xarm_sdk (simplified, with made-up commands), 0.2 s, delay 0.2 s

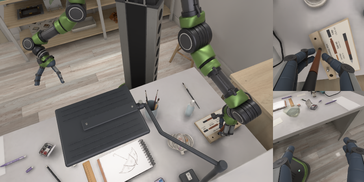R 380 -369 94, 66 35 -67, 45 -89 -3, 126, tips 0 -75 146, 12 74 147, -12 74 147. L 311 595 74, 13 5 -99, -92 -36 -14, 16, tips 0 17 145, 12 -17 146, -12 -16 146. Base. Camera 829 384 922, -55 -25 -80, -38 93 -3
right.set_servo_cartesian([380.1, -368.9, 94.4, -177.6, -48.2, 24.7])
right.set_gripper_position(850)
right.move_thumb(0.0, -74.8, 145.6)
right.move_index(11.5, 73.6, 146.7)
right.move_middle(-11.5, 73.6, 146.7)
left.set_servo_cartesian([311.2, 595.2, 73.9, -172.0, -0.1, -68.7])
left.set_gripper_position(110)
left.move_thumb(0.0, 17.1, 145.1)
left.move_index(11.5, -16.7, 146.4)
left.move_middle(-11.5, -15.9, 146.0)
base.move(0.0, 0.0, 0.0)

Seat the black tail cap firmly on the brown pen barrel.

right.set_servo_cartesian([380.1, -368.9, 94.2, -177.5, -48.2, 24.6])
left.set_servo_cartesian([310.2, 590.7, 73.7, -172.7, -0.4, -13.3])
left.set_gripper_position(112)
left.move_thumb(0.0, 17.6, 144.9)
left.move_index(11.5, -16.9, 146.4)
base.move(0.1, 0.0, 0.0)
